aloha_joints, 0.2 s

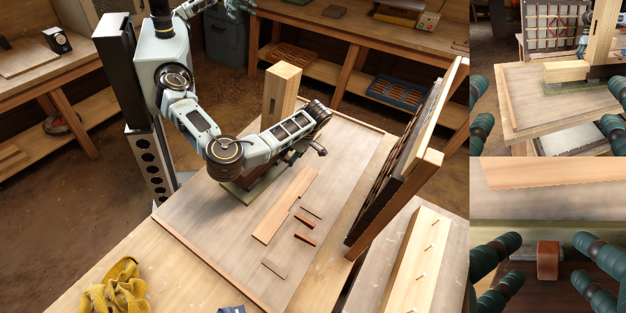R joints 71 67 -72 99 -85 93 -10, 448 -312 112, -12 18 -98, -76 -65 -2, 40, tips 19 -28 131, 19 28 131, -19 28 131, -19 -28 131. L joints 136 115 -115 101 -26 82 -156, 378 386 350, 40 -91 -13, -91 -41 3, 95, tips 19 56 131, 19 -55 131, -19 -55 131, -19 55 131. Torso joints 667. Base. Camera 170 -902 807, 8 66 -75, 99 -13 0
[2.369, 2.011, -2.002, 1.763, -0.457, 1.436, -2.731, 0.85, 0.019, 0.056, 0.131, 0.019, -0.055, 0.131, -0.019, -0.055, 0.131, -0.019, 0.055, 0.131, 1.240, 1.177, -1.251, 1.721, -1.478, 1.617, -0.176, 0.36, 0.019, -0.028, 0.131, 0.019, 0.028, 0.131, -0.019, 0.028, 0.131, -0.019, -0.028, 0.131, 0.667, 0.000, 0.000, 0.000]

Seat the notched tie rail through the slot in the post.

[2.369, 2.012, -2.001, 1.764, -0.457, 1.436, -2.730, 0.86, 0.019, 0.056, 0.131, 0.019, -0.056, 0.131, -0.019, -0.056, 0.131, -0.019, 0.056, 0.131, 1.265, 1.253, -1.222, 1.724, -1.442, 1.671, -0.237, 0.36, 0.019, -0.029, 0.131, 0.019, 0.028, 0.131, -0.019, 0.028, 0.131, -0.019, -0.029, 0.131, 0.667, 0.000, 0.000, 0.000]
